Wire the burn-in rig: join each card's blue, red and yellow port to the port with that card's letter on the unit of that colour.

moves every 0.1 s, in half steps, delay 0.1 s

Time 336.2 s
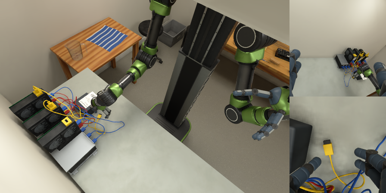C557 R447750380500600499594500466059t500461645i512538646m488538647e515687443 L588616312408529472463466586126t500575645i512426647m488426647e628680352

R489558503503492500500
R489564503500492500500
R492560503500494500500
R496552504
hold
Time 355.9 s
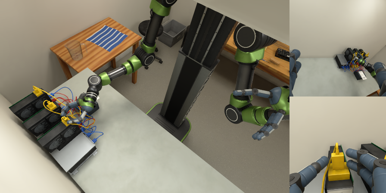C557 R416701347429506430430495571032t500475646i512523647m488524647e513687450 L588616312408529472463466586126t500575645i512426647m488426647e628680352

R503498506m500499500
R507494510t500501500
R517484523t500502499i500498500m500499500
R528472537t500501500i500499500
R537462557i500499500m500499500
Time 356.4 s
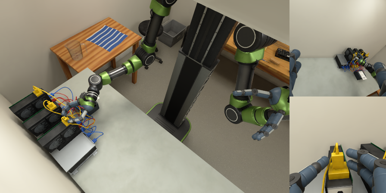C557 R417700349429506430430494571029t500477645i512523647m488523647e514688450 L588616312408529473463466586126t500575645i512426647m488426647e628680352

R540456576
R538462595499498501500
R535472612499496501500
R532482620
R531488627
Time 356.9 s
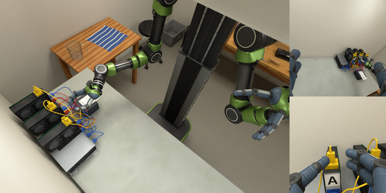C557 R424693366430506429429494570028t500477646i512522647m488522647e527689460 L588616312408529472463466586126t500575645i512426647m488426647e628680352

R531490627
R531492627
R531492624500502500500
R530492620500504500500
R525494605
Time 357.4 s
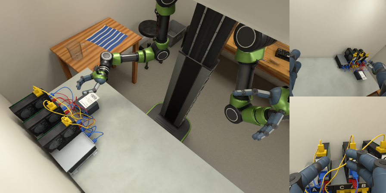C557 R430692390430506429429494570028t500477646i512522647m488522647e540689464 L588616312408529472463466586126t500575645i512426647m488426647e628680351

R518494581
R513496552
R506498528500502500500
R503500514
hold
